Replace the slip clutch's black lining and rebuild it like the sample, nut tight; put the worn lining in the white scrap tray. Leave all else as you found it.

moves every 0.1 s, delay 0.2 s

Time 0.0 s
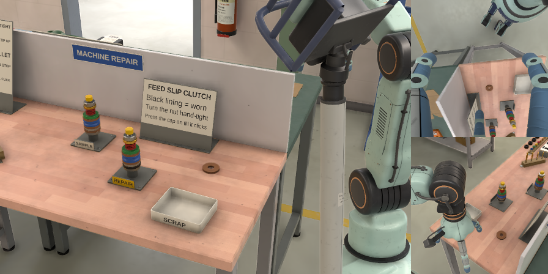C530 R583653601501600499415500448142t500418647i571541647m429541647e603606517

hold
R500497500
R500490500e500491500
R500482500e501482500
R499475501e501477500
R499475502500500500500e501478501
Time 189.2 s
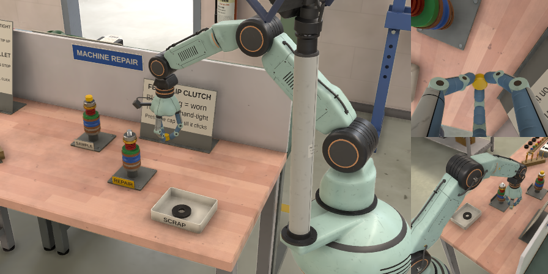C530 R463718629500600500549500587018t500484646i515508646m485509646e532619588

R475462482499508500500
R470472477499507499500
R465482474500507499500
R464494475500507500500
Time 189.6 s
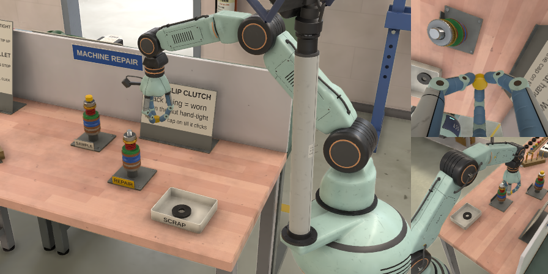C530 R454700622500600500559500581018t500484646i515508646m485509646e529619583

R467503477500506501500
R477509484500504501500
R488511492500503500500
R496508497i480488487m520488488
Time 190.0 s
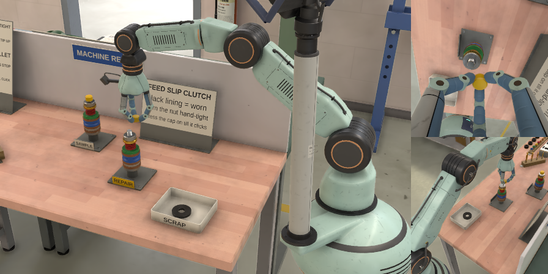C530 R439698612500600500566500575018t500484646i515508646m485509646e520628580

R499504499
hold
hold
R500504500t500519490i476486484m524486485
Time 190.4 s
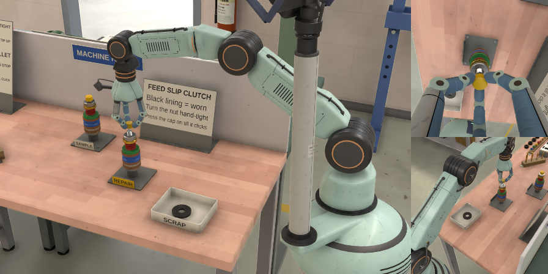C530 R437701611500600500568499574018t500484646i515508646m485508646e518630580

R500507500t500528482i466480472m534480472
R500509500t500529481i465479470m535480471
R500509500m535480470
R500508500
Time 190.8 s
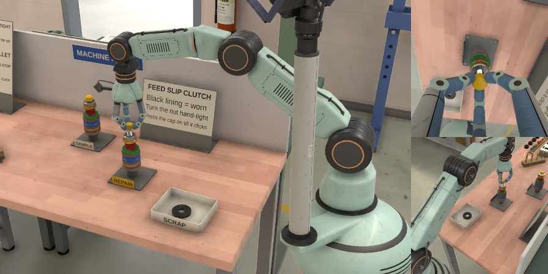C530 R437704610500600500568500574017t500484646i515508646m485508646e518630580

R500507500
R500507500
R500508500
R500510500499500500500
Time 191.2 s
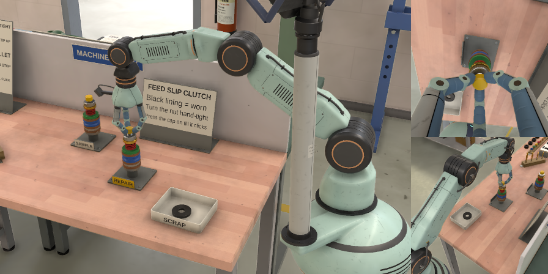C530 R437706610500600500568500574017t500484645i515508646m486508645e518630580

R500512500
R500514500i464480470m533479472
R500516500m534480471
hold
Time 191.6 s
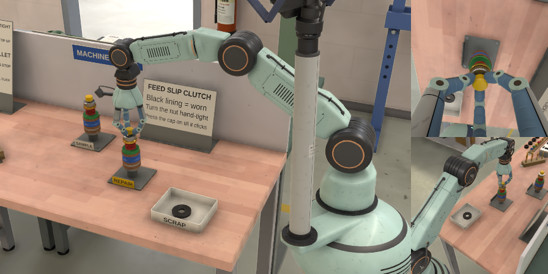C530 R437707610499600500568501574017t500484645i515508645m486508645e518630580

hold
R499511500
R500506500
R500503500
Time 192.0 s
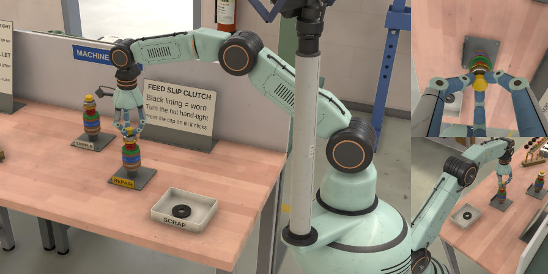C530 R437707610499600500568501574017t500484645i515508645m486508645e518630580

R500500500
R500499500
R500498500
hold
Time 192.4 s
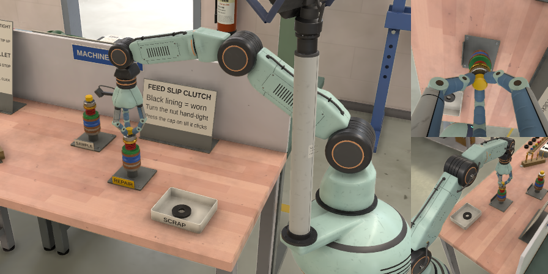C530 R437706610500600500568500574017t500484645i515508645m486508645e518630580

hold
Rt500522487i471484479m528484479
Rt500508497i489494495m511494495
Rt500499500i501500500m499500500
Rt500497500i502501500m498501500
Rt500495499i504502499m496502499
Rt500484500i513508500m487508500
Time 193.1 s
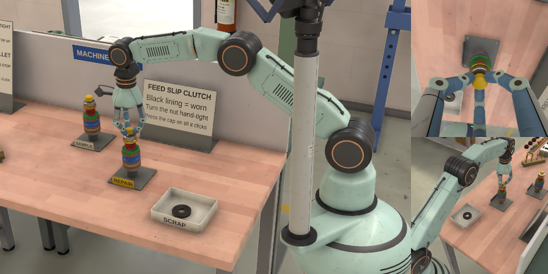C530 R437706610500600500568500574022t500481646i517509646m484509646e518630580

Ri513509500m486508500
Rt500489501i510507501m490506501
Ri504503501
hold
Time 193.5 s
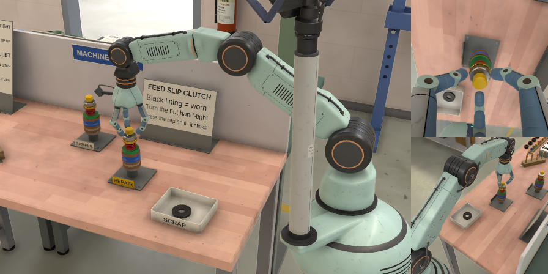C530 R437706610500600500568500574050t500467646i529517646m471516646e518630580

R500499500
R500493500i499500500
R500485500
R501474499
R503466499500499500500
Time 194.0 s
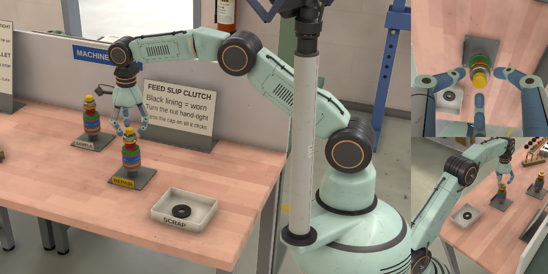C530 R437704610500600500568500574052t500466646i530517647m471517646e518630580

R509463497500496500500
R517465494500493500500
R527472490500489500500
R534481487500486500500
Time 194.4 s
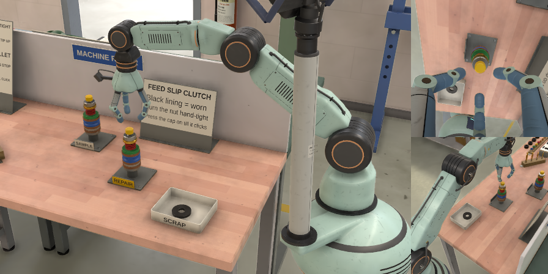C530 R440689610500600500565500576052t500466646i529517647m471517646e523623578

R537487486500484500500
R535491487500485499500
R527495490500489499500
R517497494500493499500
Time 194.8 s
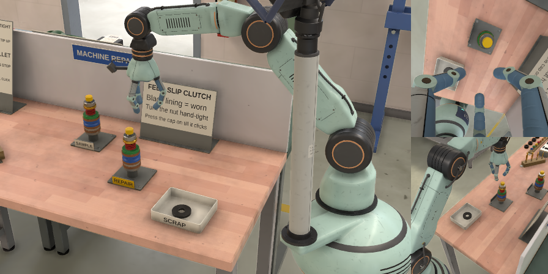C530 R454681604499600500547501588052t500466646i529517647m471517646e538607573

R507498497
R501499499500499500500
hold
hold
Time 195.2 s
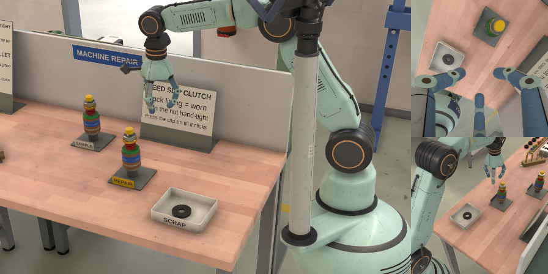C530 R461680601500600500538500592052t500466646i529517647m471517646e542604572

hold
hold
hold
hold
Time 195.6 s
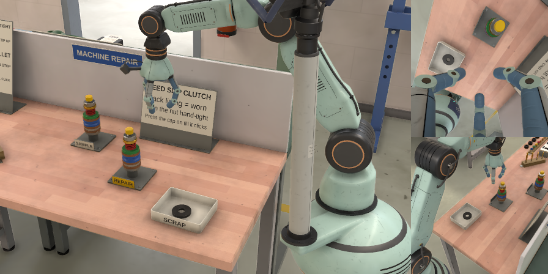C530 R461680601500600500538500592052t500466646i529517647m471517646e542604572

hold
hold
hold
hold
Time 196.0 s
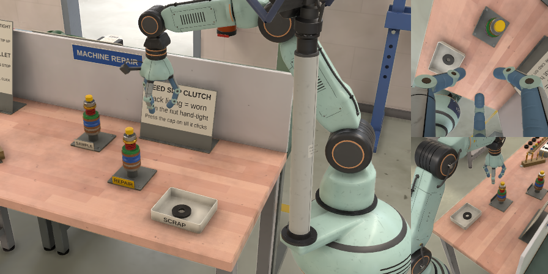C530 R461680601500600500538500592052t500466646i529517647m471517646e542604572

done
